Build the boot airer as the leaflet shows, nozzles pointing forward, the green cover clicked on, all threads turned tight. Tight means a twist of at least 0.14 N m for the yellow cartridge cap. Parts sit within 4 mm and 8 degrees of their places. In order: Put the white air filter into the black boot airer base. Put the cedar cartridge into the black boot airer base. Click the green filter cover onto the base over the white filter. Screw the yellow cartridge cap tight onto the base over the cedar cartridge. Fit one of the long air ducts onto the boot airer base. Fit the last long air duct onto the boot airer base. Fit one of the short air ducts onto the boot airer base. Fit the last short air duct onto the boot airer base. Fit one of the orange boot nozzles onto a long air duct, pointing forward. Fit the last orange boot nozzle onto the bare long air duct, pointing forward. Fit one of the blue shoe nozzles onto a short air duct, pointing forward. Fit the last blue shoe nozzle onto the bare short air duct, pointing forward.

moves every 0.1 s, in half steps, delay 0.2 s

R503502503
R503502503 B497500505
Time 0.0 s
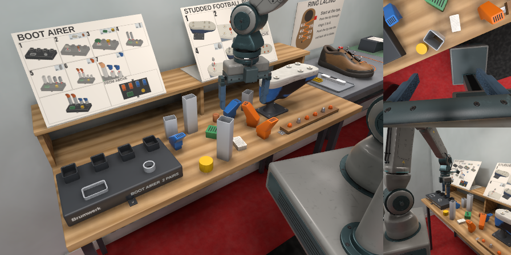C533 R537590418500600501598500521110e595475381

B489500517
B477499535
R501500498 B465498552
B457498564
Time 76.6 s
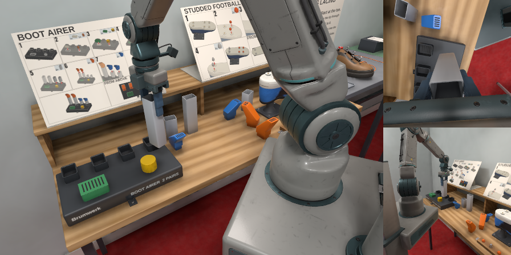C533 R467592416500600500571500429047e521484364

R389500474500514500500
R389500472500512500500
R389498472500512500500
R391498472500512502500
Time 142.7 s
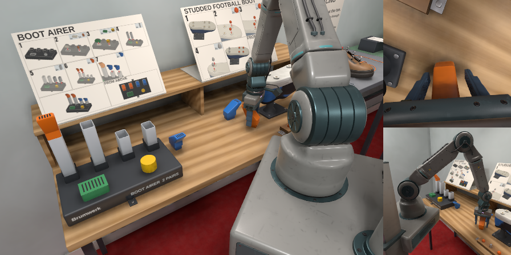C533 R560644479500600500448500414066e564508439

hold
hold
R507502504
hold
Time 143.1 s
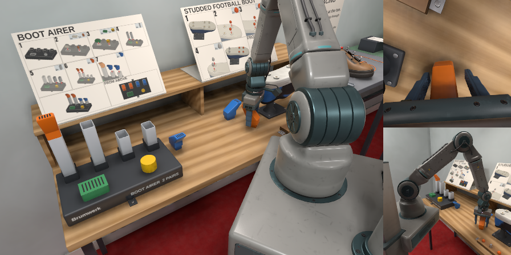C533 R560644479500600500448500414066e564508439

R504502501
hold
hold
hold
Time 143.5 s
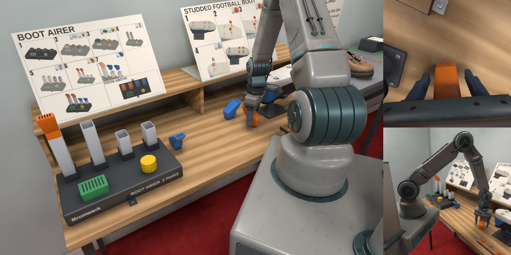C533 R561644480500600500448500415066e564508439

R502504501500500500462
hold
hold
R500502500
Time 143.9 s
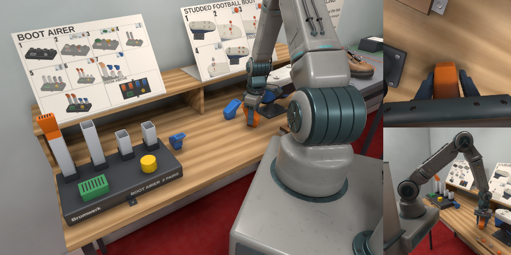C533 R561644480500600500448500414039e564508439

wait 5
R498502500
R498502499
hold
hold
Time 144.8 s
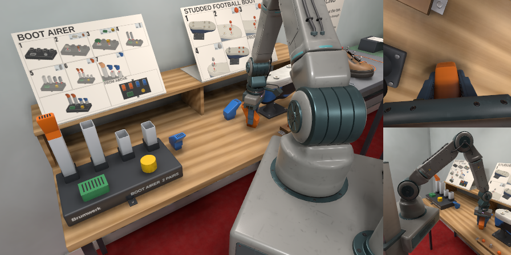C533 R561644479500600500448500414039e564508439

hold
R500484500e507484486
R496464499500496500500e506470474
R479450488500486500500e496458464
R458448477498476500500e484456458
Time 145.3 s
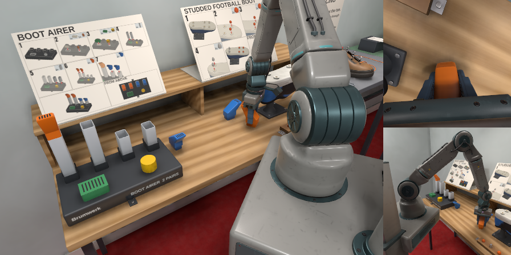C533 R561642479500600500448500414039e564507438

R440452471500468498500e477458456
R431456467500462498500e476462456
R428462463500458500500e474466461
R428466463498458500500
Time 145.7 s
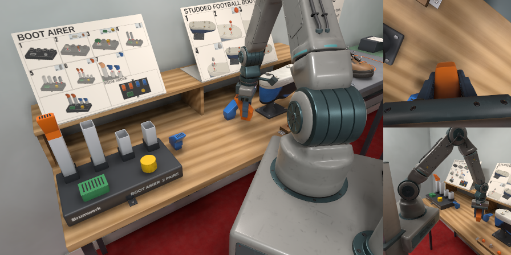C533 R551632475501600501464501407039e562499431

R428468465498460500500
R428470465498460500500
R431470467500460502500
R435470466500460502500
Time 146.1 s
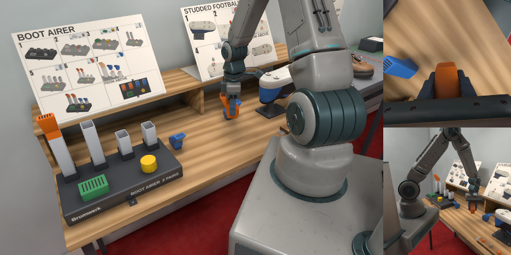C533 R536624467501600500493500400039e556494423

R435470466498460500500
R437470469498460500500
R440470471499460502500e481486470
R444468472499460502500e479486470
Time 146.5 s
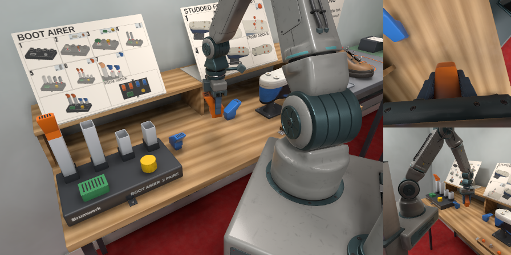C533 R520618459501600500521500402039e553490417

R439468469499460502500
R428470463500458500500
R425470462500458500500
R426468464500458500500
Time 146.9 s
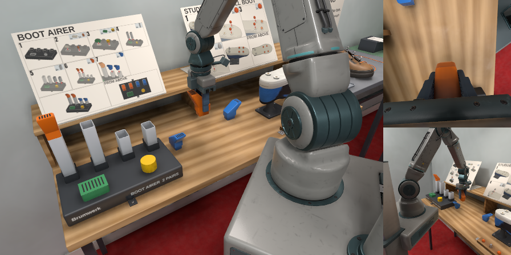C533 R507611453500600500548500412039e552487413

R433468466498460500500
R435468468498460500500
R433468466498460500500
R428468463500460500500e464508496
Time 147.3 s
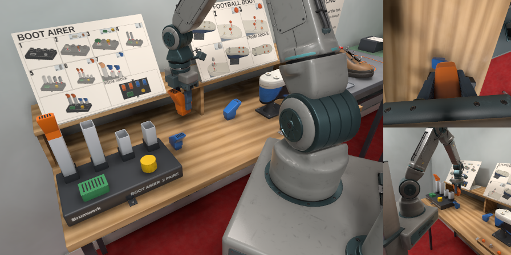C533 R490604445501600500574500432039e547486409

R430470465500460500500e463510498
R433470466500458502500
R430470465499458502500
R430468465498460500500
